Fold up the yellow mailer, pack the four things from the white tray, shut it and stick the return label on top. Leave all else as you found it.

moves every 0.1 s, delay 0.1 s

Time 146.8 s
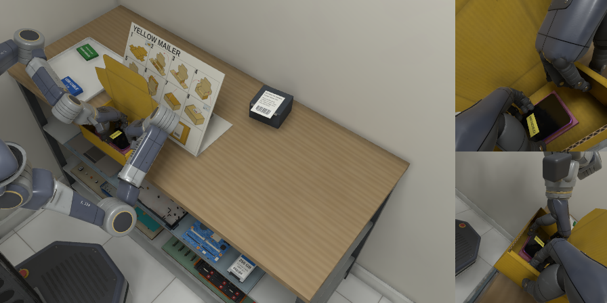C551 R425774471496600503418495556004t515533624i520553625m504552625r488551622l472588610e420757398 L401778491501600501437502423059t515490624i521417625m504415626r487425621l473421609e336718531

Lt500509500i500490500m500492500r500485500l500487498
Lm500495500r500485500l500488498
Lt500505500
Lt500501500i500499500
L499499499
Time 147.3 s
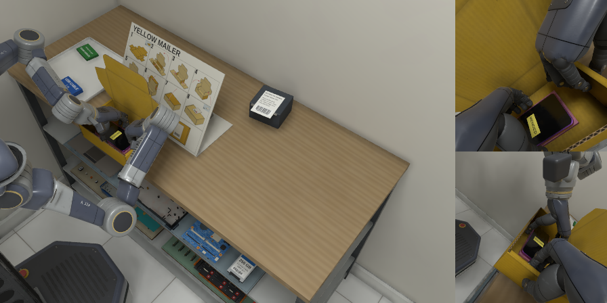C551 R425774471496600503418495556004t515533624i520553625m504552625r488551622l472588610e420757398 L401778491501600501436501423078t515499624i521407626m504407626r487408621l473406607e336718531

L498487499499500501500
L495473499i500501500l499500500
L489462502e494482507
L483458506e488478510
L472470515e470483516
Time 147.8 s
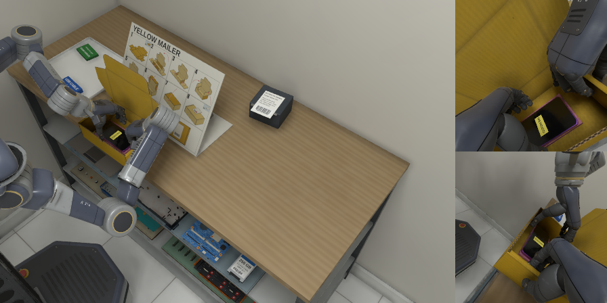C551 R425774471496600503418495556004t515533624i520553625m504552625r488551622l472588610e420757398 L399768491500600500437500423077t515499624i521407626m504407626r487407621l473407608e335714533

L461487526500501500500
Rt500521492r500497498 L455497532500502500500
L454499533e428493510
L454499531500502501500
L455499531500502501500
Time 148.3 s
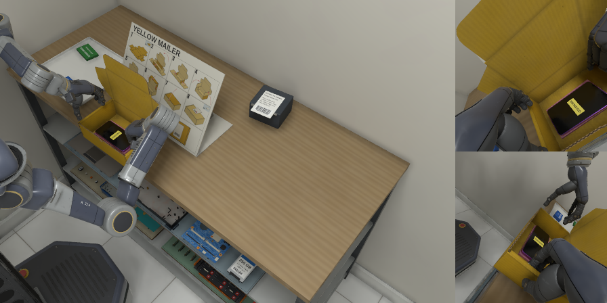C551 R425774471496600503418495556004t515533624i520553625m504552625r487551621l472588610e420757398 L379760505501600500435501424077t515499624i521407626m504407626r487407621l472407608e307708541

L456499533500502500500e416491481
L458499535e419487472
L464500540500502500500e430486466
L472501546501502500500e446486468
L482502551501502500500
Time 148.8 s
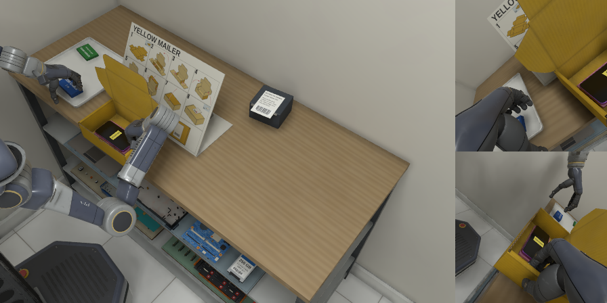C551 R424774471496600503418495556004t515533624i520553625m504552625r487551621l472588610e420757398 L358760521500600500432500426077t515499624i521407626m504407626r487407621l472407608e263703529

L492503553500503500500
L497503554500503500500
L499504554501502499500e504495503
Re500497500 L500504553501503499500e508497507
Re500499501 L499504553501503500500e511502509
